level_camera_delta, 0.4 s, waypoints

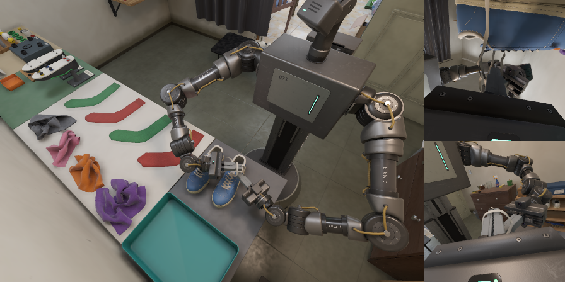R 81 737 368, 99 0 -11, -11 0 -99, 1. L 86 790 355, -60 0 80, -80 0 -60, 0. Base. Camera 920, -4 83 56, 100 4 0

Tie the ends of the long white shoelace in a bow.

R500500500500500501499 L491499521500500500518 B500500501
